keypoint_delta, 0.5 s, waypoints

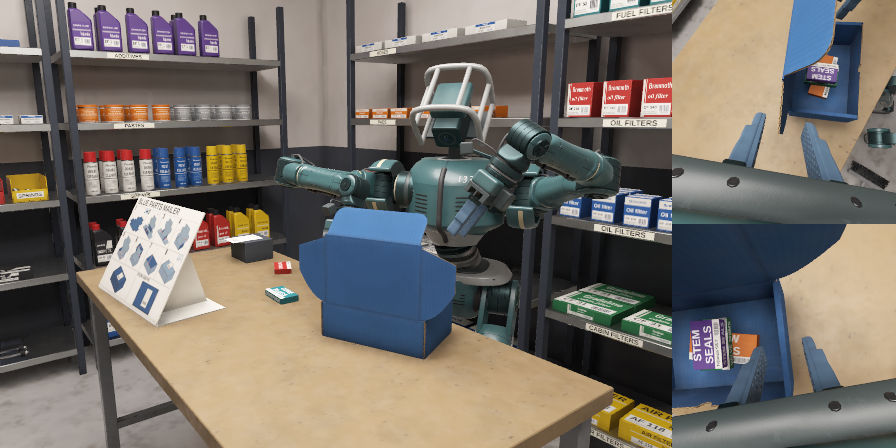R 9 370 1247, -17 92 -36, -90 1 43, 40. L 237 222 1019, -55 82 15, 55 23 80, 40. Base. Camera 1303, 0 20 98, 100 1 0

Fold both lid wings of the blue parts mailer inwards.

R420389502582500549572512478 L478502478552513511558538504 B500500500
